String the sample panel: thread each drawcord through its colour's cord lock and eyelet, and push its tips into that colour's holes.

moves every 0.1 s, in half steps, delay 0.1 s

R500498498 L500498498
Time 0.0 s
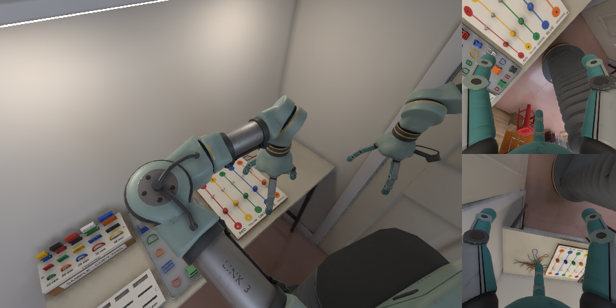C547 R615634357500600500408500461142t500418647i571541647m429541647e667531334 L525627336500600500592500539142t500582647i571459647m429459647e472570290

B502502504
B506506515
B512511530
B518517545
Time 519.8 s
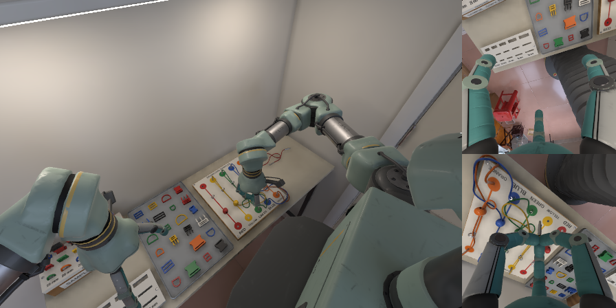C547 R515667347508600498429504430000t500492634i506504634m494504634e566602391 L447617281500600500561500579142t500582647i571459647m429459647e424562215

R487556485
R496538494
R501518498
hold
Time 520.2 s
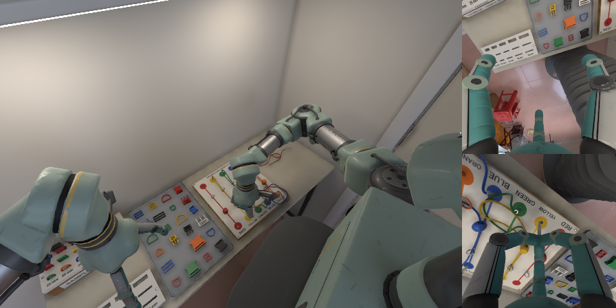C547 R512678344508600497427504431000t500492634i506504634m494504634e562610389 L447617281500600500561500579142t500582647i571459647m429459647e424562215

hold
R501498498
hold
hold
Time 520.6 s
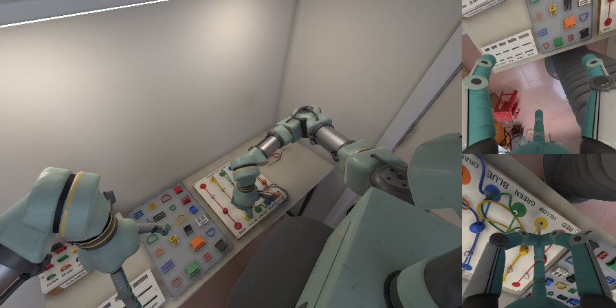C547 R512679344507600497427503431000t500492634i506504634m494504634e562610389 L447617281500600500561500579142t500582647i571459647m429459647e424563215

hold
hold
hold
hold
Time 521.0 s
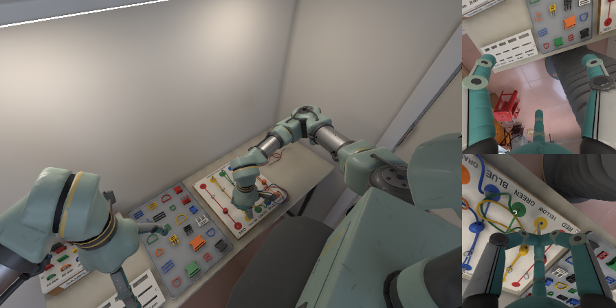C547 R512679344507600497427503431000t500492634i506504634m494504634e562610389 L447617281500600500561500579142t500582647i571459647m429459647e424563215

hold
R503498499
hold
hold
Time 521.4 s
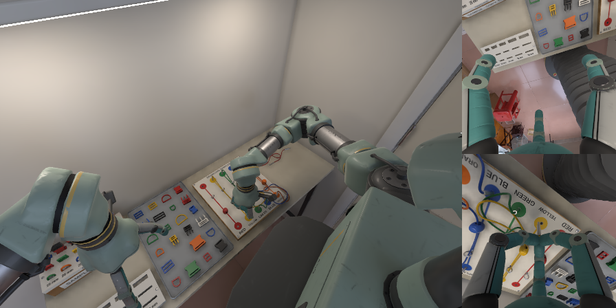C547 R512679344507600497427503431000t500492634i506504634m494504634e562610389 L447617281500600500561500579142t500582647i571459647m429459647e424563215

R499504497
R495510496
R493512492
R493510492
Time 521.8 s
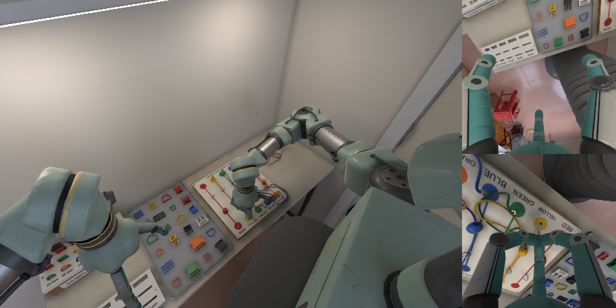C547 R511680344507600497427503431000t500492634i506504634m494504634e561611389 L447617281500600500561500579142t500582647i571459647m429459647e424563215

R495506496
R499502497
hold
hold
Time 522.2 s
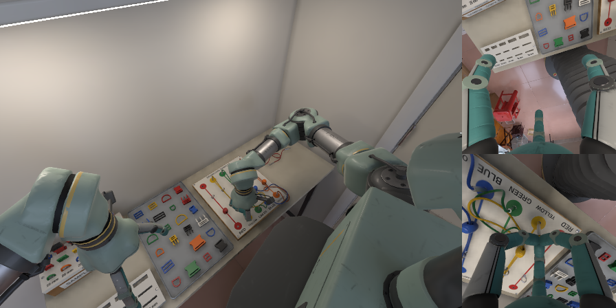C547 R510681343507600497427504431000t500492634i506504634m494504634e560612388 L447617281500600500561500579142t500582647i571459647m429459647e424563215

hold
hold
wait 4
R502500496
hold
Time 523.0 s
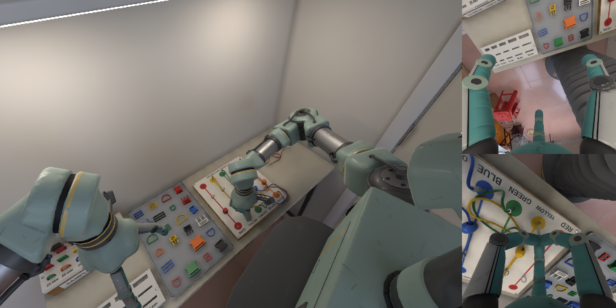C547 R510681343507600497427503431000t500492634i506504634m494504634e560612388 L447617281500600500561500579142t500582647i571459647m429459647e424563215

hold
hold
hold
hold
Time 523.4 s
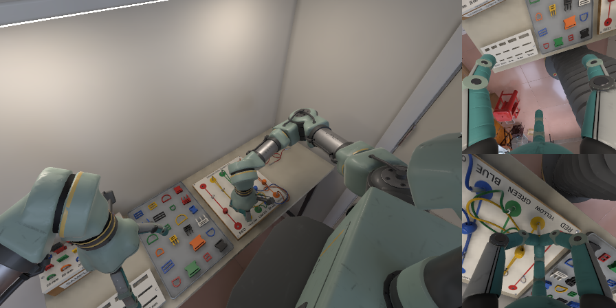C547 R510682343507600497427503431000t500492634i506504634m494504634e560613388 L447617281500600500561500579142t500582647i571459647m429459647e424563215

hold
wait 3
R503498499
hold
hold
